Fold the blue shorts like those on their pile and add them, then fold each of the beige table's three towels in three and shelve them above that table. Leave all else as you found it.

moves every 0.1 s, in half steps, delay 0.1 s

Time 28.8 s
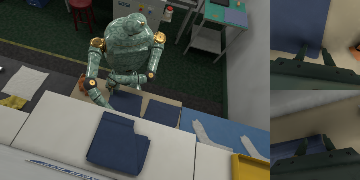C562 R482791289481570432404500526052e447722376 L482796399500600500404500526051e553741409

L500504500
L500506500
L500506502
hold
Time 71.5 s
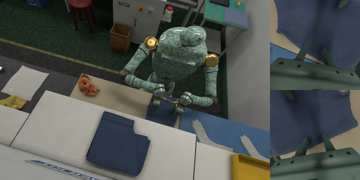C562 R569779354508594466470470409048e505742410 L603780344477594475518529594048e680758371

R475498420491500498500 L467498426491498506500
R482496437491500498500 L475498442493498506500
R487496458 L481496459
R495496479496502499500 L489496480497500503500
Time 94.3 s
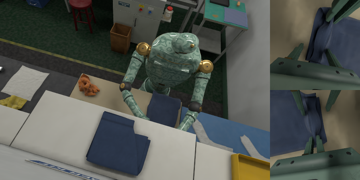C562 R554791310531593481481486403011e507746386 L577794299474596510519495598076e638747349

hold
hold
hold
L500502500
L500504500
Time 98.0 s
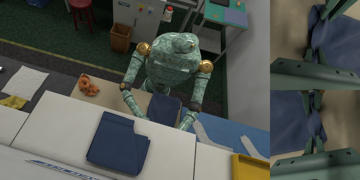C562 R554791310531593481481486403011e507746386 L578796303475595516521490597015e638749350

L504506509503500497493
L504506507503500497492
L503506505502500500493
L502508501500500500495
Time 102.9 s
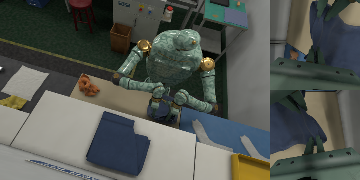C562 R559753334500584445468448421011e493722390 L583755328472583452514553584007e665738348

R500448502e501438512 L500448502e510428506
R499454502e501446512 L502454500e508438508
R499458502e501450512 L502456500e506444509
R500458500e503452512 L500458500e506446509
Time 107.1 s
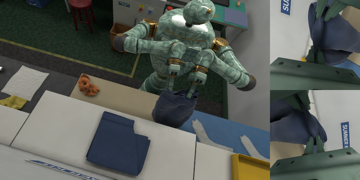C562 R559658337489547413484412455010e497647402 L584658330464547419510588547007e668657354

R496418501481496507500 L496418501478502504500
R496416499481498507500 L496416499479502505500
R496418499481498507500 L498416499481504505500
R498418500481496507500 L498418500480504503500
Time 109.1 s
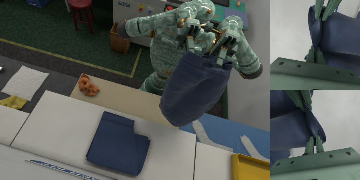C562 R557595335493503400500400497009e502632407 L581595329454503411502600503007e660637360

hold
hold
hold
hold
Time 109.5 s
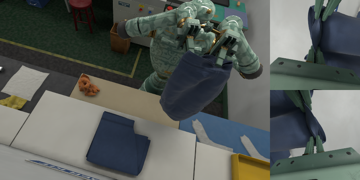C562 R557595335493503400500400497009e502632407 L581595329454503411502600503007e660637360

hold
hold
hold
hold
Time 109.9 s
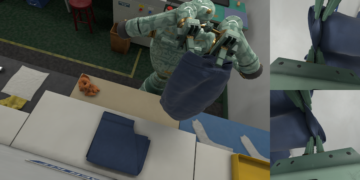C562 R557595336493503400500400497009e502632407 L581595329454503411502600503007e660638360

hold
hold
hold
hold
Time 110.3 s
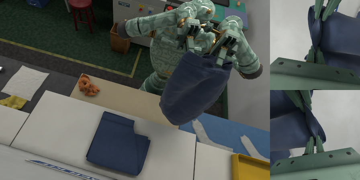C562 R557595335493503400500400497009e502632407 L581595329454503411502600503007e660638360

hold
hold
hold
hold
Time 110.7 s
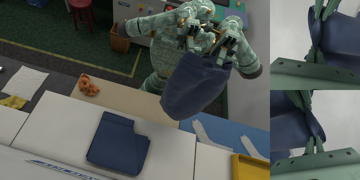C562 R557595335493503400500400497009e502632407 L581595329454503411502600503007e660638360

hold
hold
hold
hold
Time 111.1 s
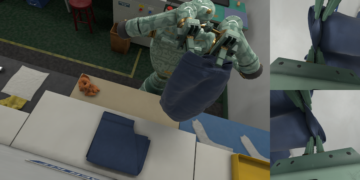C562 R557595335493503400500400497009e502632407 L581595329454503411502600503007e660637360

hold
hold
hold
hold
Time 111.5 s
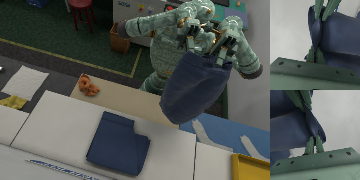C562 R557595335493503400500400497009e502632407 L581595329454503411502600503007e660638360

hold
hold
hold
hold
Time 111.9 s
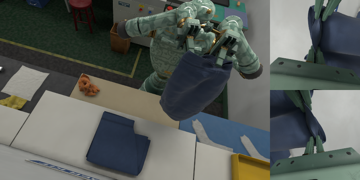C562 R557595335493503400500400497009e502632407 L581595329454503411502600503007e660638360

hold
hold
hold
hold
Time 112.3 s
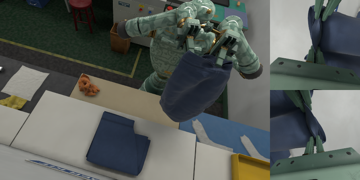C562 R557595335493503400500400497009e502632407 L581595329454503411502600503007e660637360

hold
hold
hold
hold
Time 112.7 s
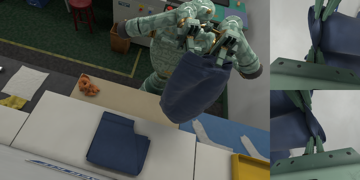C562 R557595335493503400500400497009e502632407 L581595329454503411502600503007e660638360

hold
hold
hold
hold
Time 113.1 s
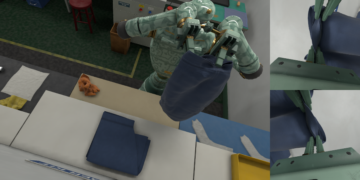C562 R557595335493503400500400497009e502632407 L581595329454503411502600503007e660638360

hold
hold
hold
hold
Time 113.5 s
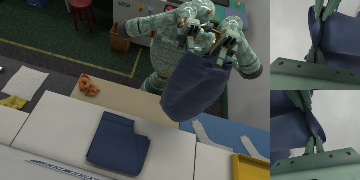C562 R557595335493503400500400497009e502632407 L581595329454503411502600503007e660637360

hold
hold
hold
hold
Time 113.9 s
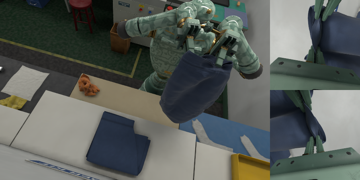C562 R557595335493503400500400497009e502632407 L581595329454503411502600503007e660638360

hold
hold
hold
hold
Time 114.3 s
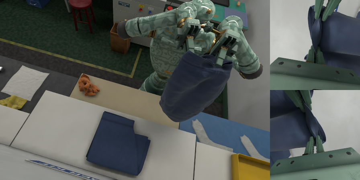C562 R557595335493503400500400497009e502632407 L581595329454503411502600503007e660638360

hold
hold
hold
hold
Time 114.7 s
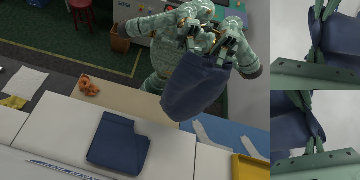C562 R557595335493503400500400497009e502632407 L581595329454503411502600503007e660637360

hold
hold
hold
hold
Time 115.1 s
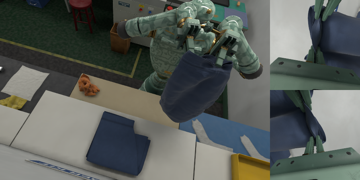C562 R557595335493503400500400497009e502632407 L581595329454503411502600503007e660638360

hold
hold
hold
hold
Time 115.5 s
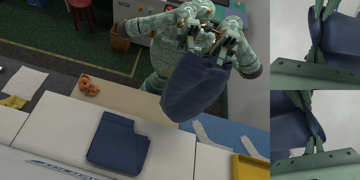C562 R557595335493503400500400497009e502632407 L581595329454503411502600503007e660638360

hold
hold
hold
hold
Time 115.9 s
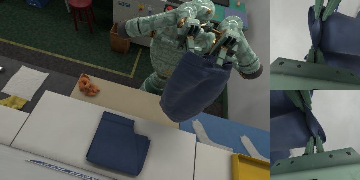C562 R557595335493503400500400497009e502632407 L581595329454503411502600503007e660638360

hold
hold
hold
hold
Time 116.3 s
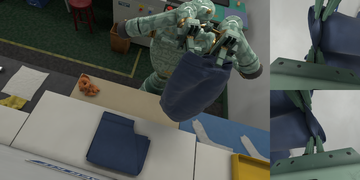C562 R557595335493503400500400497009e502632407 L581595329454503411502600503007e660637360

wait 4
R500500502
hold
R500500500e494496501 Le500500498
Re492492502 L500500502e503496497
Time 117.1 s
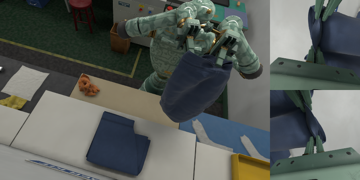C562 R557595335493503400500400497009e502632407 L581595329454503411502600503007e660638360

Re492490500 Le507492496
Re490488501 Le508490498
Re490484502 Le510488498
R498502500e488486503 Le510486498
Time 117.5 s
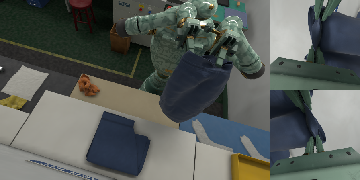C562 R557595335493503400500400497009e501629408 L581595329454503411501600502007e662636359

Re488484503 Le510486498
Re490482502 Le510486498
Re490482502 Le510486498
Re490482501 Le510486498
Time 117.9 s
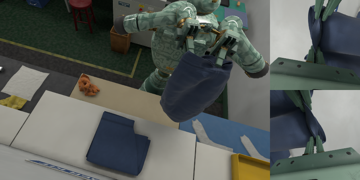C562 R557595335493503400500400497009e498626408 L581595329454503411501600502007e664633359

Re490480501 Le510484498
Re490480501 L500500502500500500500e512482497
R500500502e490478502 Le512482499
Re492480502 Le510484499
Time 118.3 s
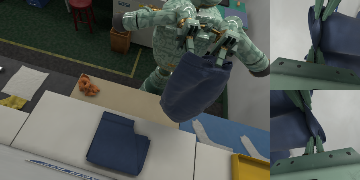C562 R557595335494503400500400497009e496622408 L581595329454503411501600503007e666629358

R500498502e492484500 Le508486498
Re492482500 Le508484498
Re492480500 L502498501e510482499
R500498502e494482501 Le508484500
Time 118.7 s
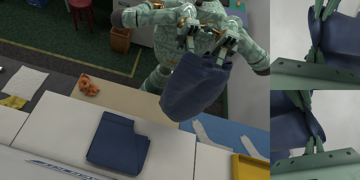C562 R557595335494503400500400497009e495618408 L581595329454503411501600503007e668626358

Re494486501 L501496504e504488499
Re496492501 Le502492500
Re498494500 Le502492500
hold
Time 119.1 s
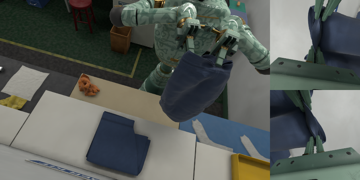C562 R557595335493503400500400497009e494614409 L581595329454503411501600503007e669623358

R500496502e498496500 Le502498500
hold
hold
hold
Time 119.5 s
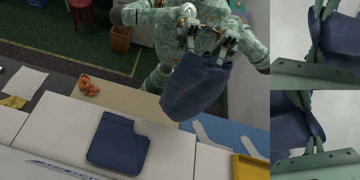C562 R557595336493503400500400497009e494614409 L581595329454503411501600503007e669623358

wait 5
R501498504504500499500 L501498504502500500500
R502500508508502498500 L501498506508498498500
R501500510511502495500 L502498510512498497500
R501500512515504494500 L503500514515496494500
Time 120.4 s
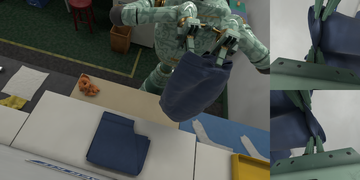C562 R557595336493506400500400494009e494613409 L581595329455506411502600506007e669622358

R502500514519504495500 L504500515517496494500
R502500516520504497500 L504500515517496494500
R502502516519504495500 L506500515519496495500
R502502516521506495500 L506500515519494495500
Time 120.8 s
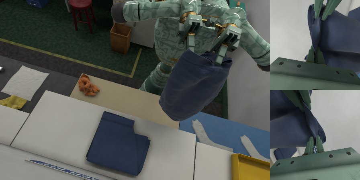C562 R557596339491519402496402481009e496609409 L581596332457519412506598518007e666617359

R502500516521506495500 L504500515519494493500
R503500518519504495500 L504500515519496493500
R503502518519504495500 L504500517521496495500
R502502516521504495500 L504500517521496495500
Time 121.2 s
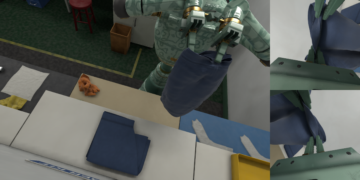C562 R558596342489534407491406467009e498603410 L582596335461533414509594532006e664610360

R502500516521506495500 L506500515519494493500
R502500516519506495500 L506500515519494493500
R503500518519504495500 L504500517519496493500
R503500518519504495500 L504500517521496493500
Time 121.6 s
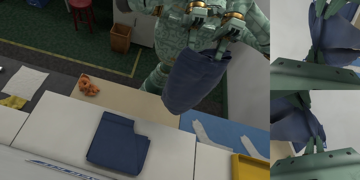C562 R558597345488548413486413454009e501597412 L583597338466548419512588546006e663603363

R503500518522504496500 L506500517521496493500
R503502518522504496500 L506500517519496495500
R503500518519506495500 L504500517519494495500
R502500516519506495500 L504500517519494493500
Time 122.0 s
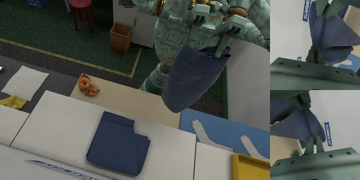C562 R559597349487561422482421441009e503592414 L584597342471561426514579559006e663596366

R502500516517504496500 L504498515517496494500
R502500516515502496500 L503498514515496496500
R501500512512502497500 L505498511512498497500
R500498508508502498500 L504500507509498496500
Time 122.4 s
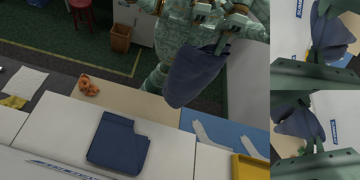C562 R559597352488571431477430432009e506588415 L584597345475571434515570570006e661591369

R501498504504502499500
L500498502
hold
hold
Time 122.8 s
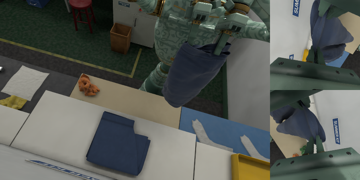C562 R560597353488574434475433430009e506586416 L585597345477574437516567573006e661590370

hold
R499500502
hold
L500498502500500500500
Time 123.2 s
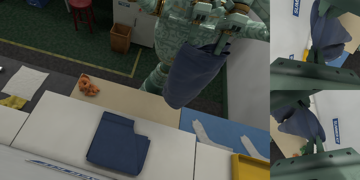C562 R560597353488574434475433430009e506587416 L585597345477574437516567573006e661590370

hold
hold
hold
hold
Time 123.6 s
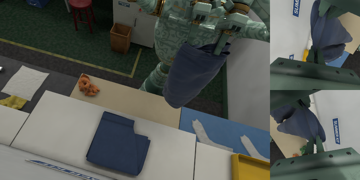C562 R559597353488574434475433430009e506587416 L584597346477574437516567573006e661590370

hold
B501499500
B502494500
B504485500
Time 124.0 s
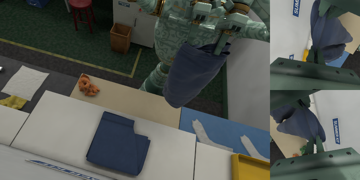C562 R559597353488574434475433430009e506587416 L584597346477574437516567573006e661590370

B507474499
B510463498
B513454498
B515448498
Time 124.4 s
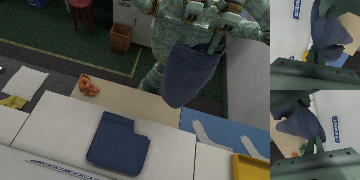C562 R550597353487574434475433430009e495586416 L575597346476574437515567573006e650590370

B516444498
B516441498
R500498502 B516441498
B516443498
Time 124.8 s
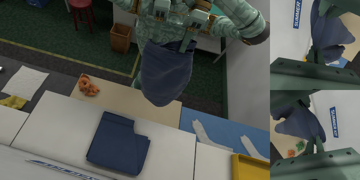C562 R523597353487574434475433430009e471587417 L548597345476574437516567572006e625590369

B515447498
B514453499
B511461499
L511498501 B508471499
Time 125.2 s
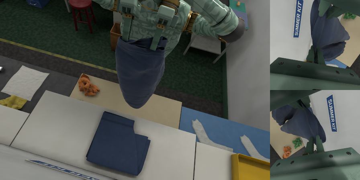C562 R498597353487574434474433430009e447587417 L523597346476574437517567572006e600590369

R509498502500500502500 B505482499
hold
R509498502
hold
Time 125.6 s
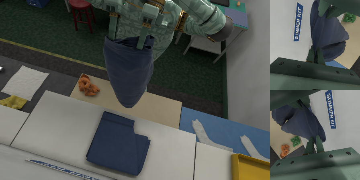C562 R489597353487574434474433430009e438587417 L514597346476574437517567572006e591590369

hold
hold
hold
R499500502 L499498502498500500500
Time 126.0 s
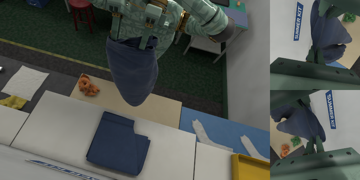C562 R490597353487574434475433430009e438586417 L515597346476574437517567572006e592590369

hold
R504498501
hold
hold
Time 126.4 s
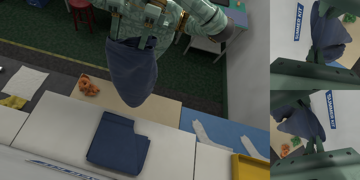C562 R490597353487574434475433430009e438586417 L515597346475573437516568572006e592590369

hold
hold
hold
hold
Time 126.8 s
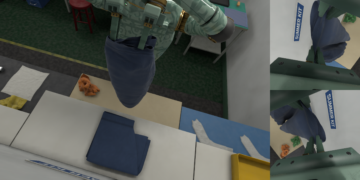C562 R490597353487574434474433430009e438586417 L515597346475573437516568572006e592590369

hold
hold
hold
hold
